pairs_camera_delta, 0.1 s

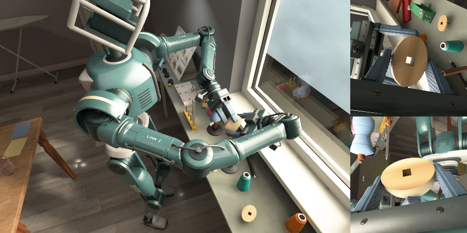R 230 33 783, -53 1 85, -57 73 -37, 81. L 216 21 788, 44 87 -22, -19 33 92, 56. Base. Camera 941, -8 -70 -71

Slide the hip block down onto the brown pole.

R: position x=+0 y=+0 z=+0 grip=-10 | L: position x=+0 y=+0 z=+0 grip=-12 | base forward=+0 left=+0 turn_left=+0.0
